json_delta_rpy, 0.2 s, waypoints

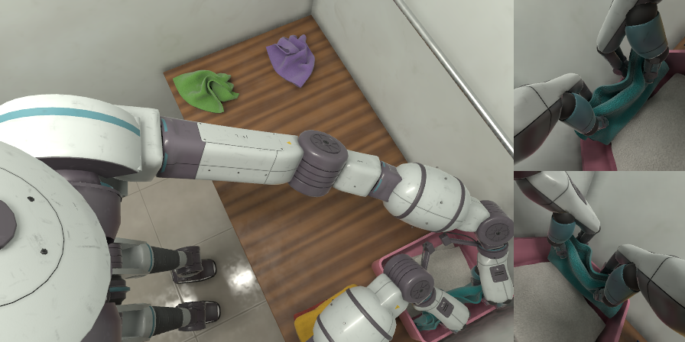R 781 -162 99, 20 -11 -97, 66 -72 22, 4, tips 18 43 153, 29 68 155, 5 67 155. L 906 -127 106, 24 -18 -95, -8 98 -21, 1, tips 27 -44 153, 25 -67 155, 7 -63 154. Base. Camera 302 -67 1148, 4 33 -94, 99 -13 0

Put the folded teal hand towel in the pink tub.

{"right": {"position": {"x": -5.7, "y": 11.8, "z": -11.0}, "rotation": {"roll": 0.1, "pitch": 0.5, "yaw": -0.1}, "grip": 0.00, "thumb": {"thumb_x": 6.7, "thumb_y": 33.4, "thumb_z": -13.4}, "index": {"index_x": -0.1, "index_y": -22.8, "index_z": -10.2}, "middle": {"middle_x": 1.6, "middle_y": -12.8, "middle_z": -6.3}}, "left": {"position": {"x": -2.5, "y": 12.6, "z": -10.0}, "rotation": {"roll": 0.5, "pitch": 0.1, "yaw": -0.2}, "grip": 0.00, "thumb": {"thumb_x": -0.9, "thumb_y": -32.8, "thumb_z": -13.7}, "index": {"index_x": 3.7, "index_y": 22.4, "index_z": -9.2}, "middle": {"middle_x": 0.2, "middle_y": 9.7, "middle_z": -5.2}}, "base": {"forward": -0.2, "left": 0.0, "turn_left": 0.0}}
